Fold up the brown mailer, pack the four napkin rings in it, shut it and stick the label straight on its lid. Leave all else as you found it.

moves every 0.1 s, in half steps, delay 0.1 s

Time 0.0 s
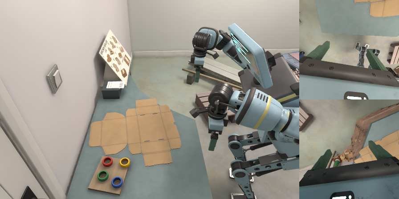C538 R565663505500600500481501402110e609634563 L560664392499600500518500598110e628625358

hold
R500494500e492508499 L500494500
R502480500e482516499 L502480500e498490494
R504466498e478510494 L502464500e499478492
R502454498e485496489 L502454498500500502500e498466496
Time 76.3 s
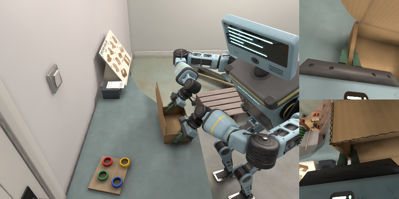C538 R522706479438578495512504401009e547661557 L527709426438578492487501599009e596651365

R496510502494496502500
R496510502
L498512502500498504500
hold
hold
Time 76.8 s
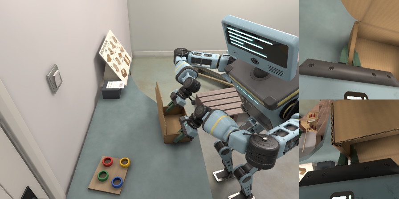C538 R521706479438578492513500401008e548660561 L527709427438578491486501599009e596651365

hold
R496520502500498504508
R496530502
R496538502
R498546504500498502508
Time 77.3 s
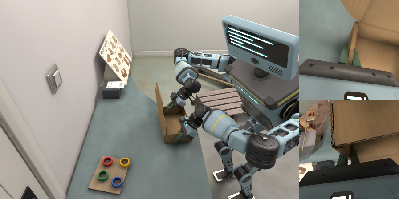C538 R521706479436576491513500401010e548661561 L527709427438578491486501599009e596651365

R498548504
R496540502
hold
R496534504
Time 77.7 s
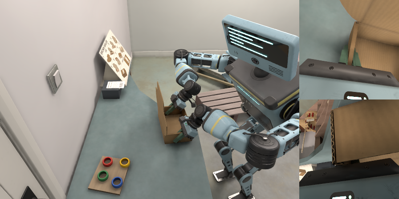C538 R521710479436577491513500401010e549663561 L527709427438578491486501599009e596651365

hold
hold
hold
R498512502500500500506 L496506502500498504506
R498496500 L496502502
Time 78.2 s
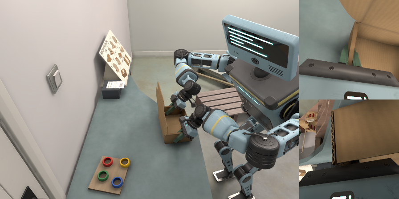C538 R521710479437577491514500401009e549663561 L527709427438578491486501599009e596651365

R498492500 L496500502
hold
R502496498
L500502500500498502500
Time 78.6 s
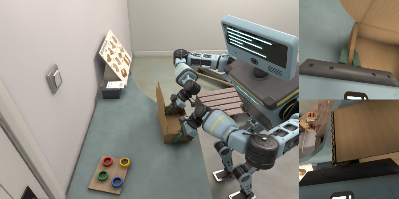C538 R521709479436576492513500401009e549663561 L527708427437577491486500599009e596651365

hold
hold
B501502498
B505506493
B510512486
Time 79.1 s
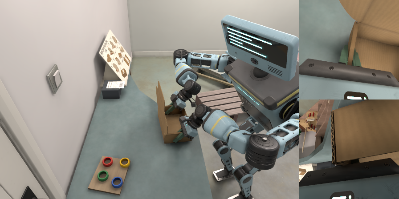C538 R521709480436576492513500401009e549663560 L527708427437577492487500599009e595651364

B515518479
B519523472
B523527467
B526531463
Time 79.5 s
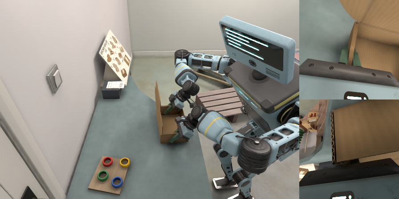C538 R518709480436576496506500400009e551663558 L520708427436577496494500600009e581651358

B528533461
B529533460
B528533460
B527531462
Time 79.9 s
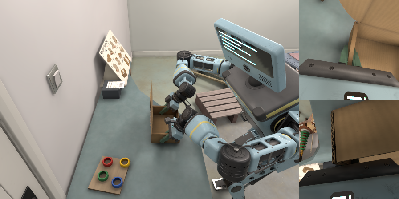C538 R511709480436577504494500400009e554663554 L507708427436577504506500600009e560651352

B524529465
B521525470
B517520475
B512514482
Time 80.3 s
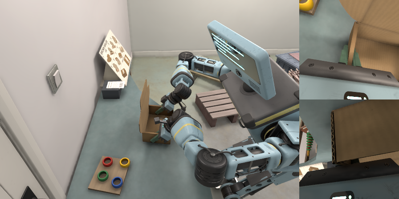C538 R507709480437577510485500401009e556663551 L498708428437577510515500599009e546651349

B507509489
hold
hold
hold
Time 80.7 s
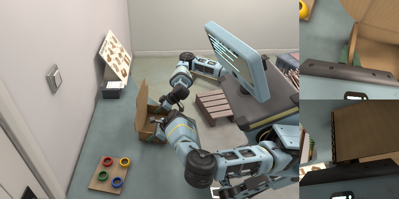C538 R505709481437577512481500402009e557663549 L494708429437577512519500598009e539651348

hold
hold
R502492500500500500516 L500504498500500500490
R504480500498500500529 L500506498
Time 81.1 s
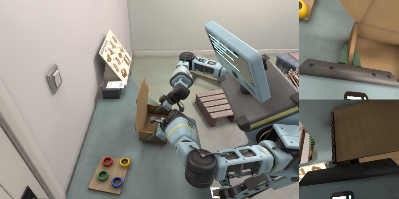C538 R505709481437577512481500402009e557663550 L494708430437577512519500598009e540651348

R510460499490502495500 L498506496
R516450501485508489516
R518442505479512484500
R517438507473514482500
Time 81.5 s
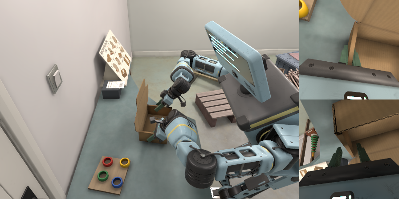C538 R508698481443582507476492403044e559658552 L494709429438578512518500598009e540651348

R513452513472516480500
R505468518474516480503
R498480524473516482500
R496484526473516482500
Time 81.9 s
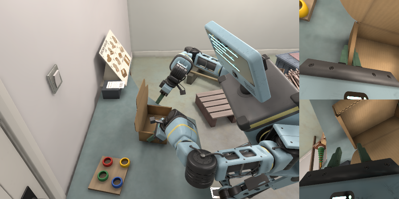C538 R510690485454589497464478409047e563656556 L494709429438578512518500598009e540651348

R496486528473516482500
R496486526471516482504
R496486526471516482500
R496486526473514482500
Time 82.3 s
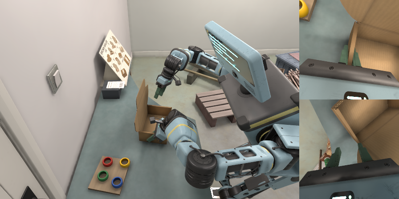C538 R509687490465592483449466421051e569657561 L494709429438578512518500598009e540651348

R494488526474514480500
R492488525474516480503
R490488523473516482500e517498511
R486490523473516482500
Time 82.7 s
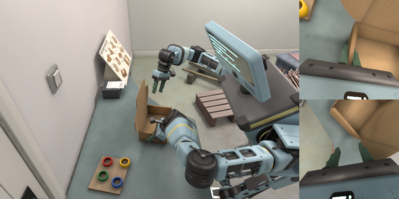C538 R508684496476591467435460435054e573658564 L494709429438578512518500598009e540651348

R482492521473516482500
R479496516471516482500
R475496516471516482500
R473496516473516482500
